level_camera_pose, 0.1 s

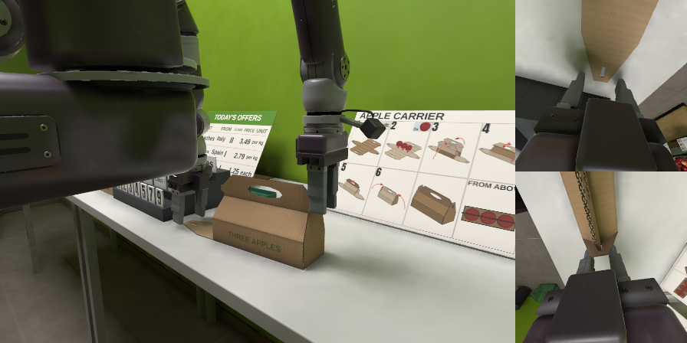R 111 164 532, 2 100 -1, 60 0 80, 30. L -170 254 746, -11 99 9, -61 0 -79, 58. Base. Camera 277, 0 20 98, 100 1 0
R528541383502600499560500580030 L458563437489599509439500421058 B500500500

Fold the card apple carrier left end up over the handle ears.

L458565437489599509439500421058
